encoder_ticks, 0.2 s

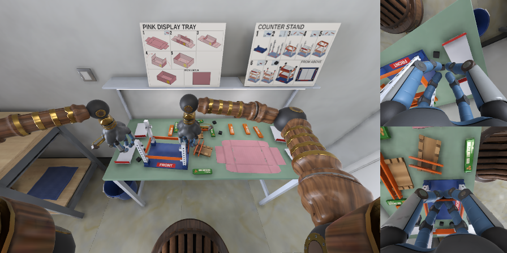R joints 27 79 -89 113 80 -95 -44, 568 10 157, 0 1 -100, -63 77 0, 8, tips 0 -14 178, 14 -1 178, -1 14 179, -15 1 179. L joints 75 94 -102 123 88 -74 -24, 552 378 144, 3 -5 -100, -31 95 -6, 20, tips 0 19 179, 20 0 179, 0 -20 178, -20 0 179. Torso joints 318. Base. Head 0 46. Camera 118 4 763, 69 0 -72, 0 -100 0
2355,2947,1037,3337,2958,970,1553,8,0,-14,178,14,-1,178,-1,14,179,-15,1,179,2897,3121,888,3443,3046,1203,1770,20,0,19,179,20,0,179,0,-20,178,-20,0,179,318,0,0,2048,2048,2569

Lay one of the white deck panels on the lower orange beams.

2351,2937,1022,3331,2943,978,1550,0,1,-7,175,6,3,174,2,5,174,-7,-4,175,2919,3099,844,3438,2999,1206,1924,19,0,19,178,19,0,179,0,-20,179,-20,-1,178,323,0,0,2048,2048,2569
